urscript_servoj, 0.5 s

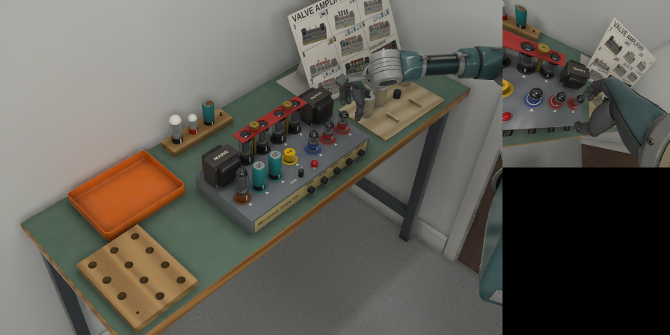R joints 65 86 -63 117 53 -87 81, 464 -437 179, -1 0 -100, 63 -78 0, 56, tips 15 11 124, 24 83 125, 7 82 125, -10 40 66, -21 39 59. Torso joints 673. Base. Camera 267 808 1175, 26 -66 -70, -93 -36 0
servoj([1.1291, 1.5072, -1.1030, 2.0368, 0.9198, -1.5103, 1.4175])
rq_move(106)
set_thumb([0.015, 0.011, 0.124])
set_index([0.024, 0.083, 0.125])
set_middle([0.007, 0.082, 0.125])
set_ring([-0.010, 0.040, 0.066])
set_little([-0.021, 0.039, 0.059])
set_torso([0.673])
set_base([0.000, 0.000, 0.0000])

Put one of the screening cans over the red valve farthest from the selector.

servoj([1.0828, 1.6757, -1.0946, 1.8243, 1.0002, -1.3328, 1.2682])
set_thumb([0.015, 0.012, 0.124])
set_middle([0.007, 0.083, 0.125])
